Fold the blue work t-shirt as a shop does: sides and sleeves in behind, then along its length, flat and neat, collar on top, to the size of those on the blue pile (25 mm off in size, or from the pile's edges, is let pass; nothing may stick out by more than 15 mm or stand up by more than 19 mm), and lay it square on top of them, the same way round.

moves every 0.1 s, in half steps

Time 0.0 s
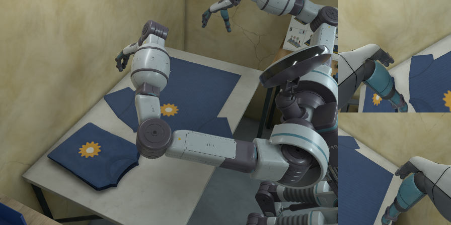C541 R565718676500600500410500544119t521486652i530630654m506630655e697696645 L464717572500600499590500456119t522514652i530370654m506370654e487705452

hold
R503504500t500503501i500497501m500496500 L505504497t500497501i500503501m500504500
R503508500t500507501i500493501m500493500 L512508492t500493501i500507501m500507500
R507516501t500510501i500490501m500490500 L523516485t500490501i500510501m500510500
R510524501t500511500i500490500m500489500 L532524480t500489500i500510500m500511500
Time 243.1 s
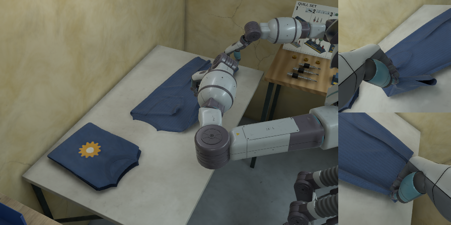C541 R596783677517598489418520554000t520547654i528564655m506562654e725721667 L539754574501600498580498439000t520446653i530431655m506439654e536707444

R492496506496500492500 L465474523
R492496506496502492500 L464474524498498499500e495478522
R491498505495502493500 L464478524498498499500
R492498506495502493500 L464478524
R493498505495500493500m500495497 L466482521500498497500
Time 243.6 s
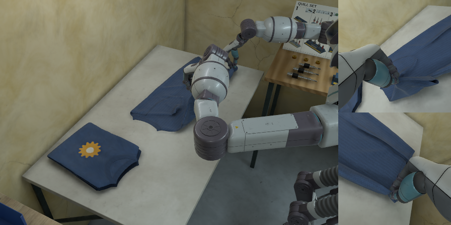C541 R595782678522596484420527554000t520547654i528564655m506562654e719724667 L530748580503600497581496441000t520446653i530431655m506439654e535703450

R493498505497500495500 L472484518
R495498503498500496500 L478490513
R496500502 L487492510
R499500502500500497500 L493494505
hold
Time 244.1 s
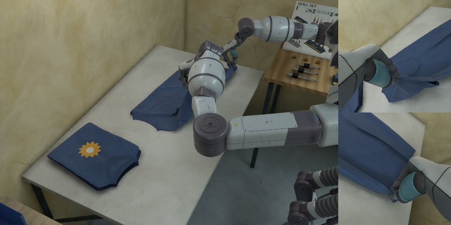C541 R594782679526595483421531553000t520547654i528564655m506561654e716725667 L526746583504600497581495441000t520446653i530431655m506439654e535702453

L500500500
hold
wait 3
R501498498
hold
hold
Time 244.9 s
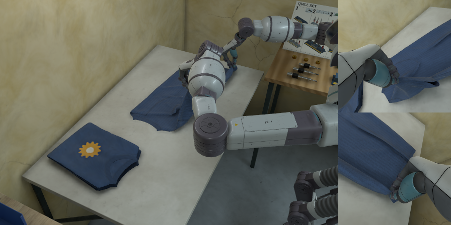C541 R594782678526595483421531553000t520547654i528564655m506561654e716725667 L526746583504600497581495441000t520446653i530431655m507439654e535702453

hold
hold
R499500502498500499500 L494500500
R499500504497500497500 L487502500
R499500507497500495500 L479506500
R498500509495500493500 L472510500
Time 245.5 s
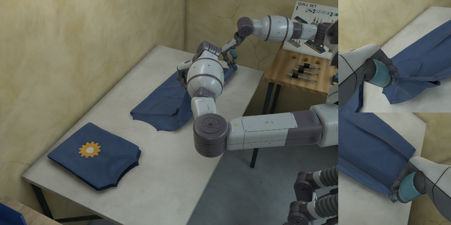C541 R594782679528594481422534553000t520547654i528564655m506561654e714726667 L524747583504600497581495441000t520446653i530431655m507439654e535703453

R495502512495500491500 L465512502
R497502513493500489500 L463512503e500498503
R495502512493500489500 L462514508
R494500510493500489500 L464516512500498500500
R492504509492500488500 L466520516498498499500
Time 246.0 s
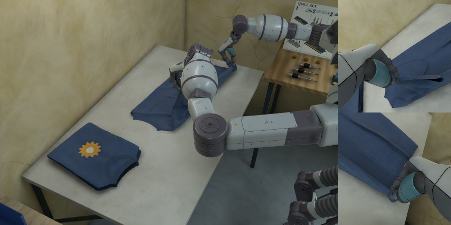C541 R593782682536590476425543550000t520547654i528564655m506561654e708728667 L515750584505600496581494442000t520446653i530431655m506439654e535703454

R491504508492500488500 L467520517498498499500
R491504508492500488500 L467520517498498499500
R492506506493500486500 L467522514498498499500
R492504506493500489500 L470520514
R492506504495500491500 L475518511498500499500
